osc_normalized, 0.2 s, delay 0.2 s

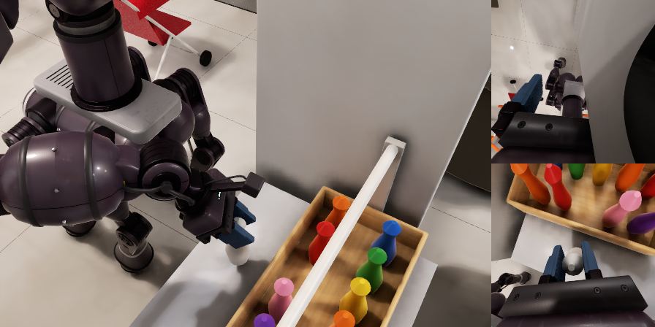R 684 -306 108, 54 29 -79, 48 -88 1, 29. L 523 86 297, 0 0 -100, 0 -100 0, 94. Camera 927 -657 731, -37 56 -74, 84 54 -1

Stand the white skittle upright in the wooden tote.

[0.128, 0.029, 0.091, -0.002, -0.001, -0.221, 0.52, 0.000, 0.000, 0.000, 0.000, 0.000, 0.000, -1.00]
